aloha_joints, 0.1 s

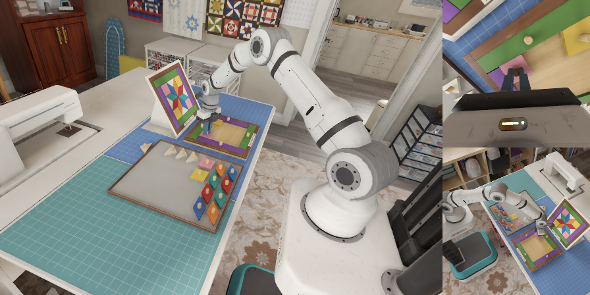R joints 40 62 75 0 43 -15, 559 -424 40, 1 0 -100, -44 -90 0, 12. Torso joints 530. Base. Camera 270 488 662, 18 -78 -59, -94 -31 12
[0.704, 1.074, 1.303, 0.002, 0.759, -0.254, 0.11, 0.530, 0.000, 0.000, 0.000]

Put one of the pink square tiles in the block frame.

[0.702, 1.078, 1.302, 0.002, 0.755, -0.252, 0.00, 0.530, 0.000, 0.000, 0.000]
